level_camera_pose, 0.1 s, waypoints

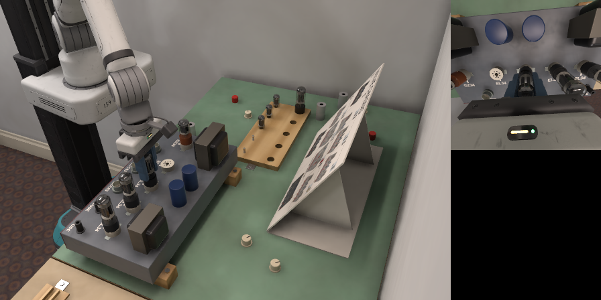R -215 653 751, 1 100 0, -42 0 -91, 27. Base. Camera 795, -3 62 78, 100 6 0
R446663438501600500458500409027 B500500500

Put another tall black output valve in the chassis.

R446663438500600501458501409038
